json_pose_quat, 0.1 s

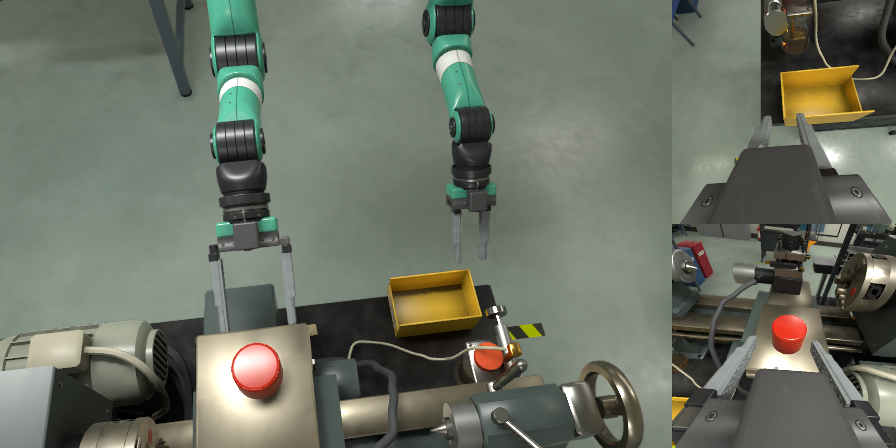R 614 -208 1119, 86 -1 -50, -1 -100 0, 80. L 465 181 923, 65 -1 -76, -1 -100 0, 36. Base. Camera 878 -145 1816, -50 8 -86, 14 99 1
{"right": {"position": [0.614, -0.208, 1.119], "rotation": [0.000, 0.867, -0.005, 0.499], "gripper": 0.080}, "left": {"position": [0.465, 0.181, 0.923], "rotation": [0.002, 0.939, -0.005, 0.343], "gripper": 0.036}, "base": [0.000, 0.000, 0.000]}

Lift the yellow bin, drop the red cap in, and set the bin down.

{"right": {"position": [0.620, -0.209, 1.123], "rotation": [0.002, 0.868, -0.008, 0.497]}, "left": {"position": [0.466, 0.181, 0.923]}}
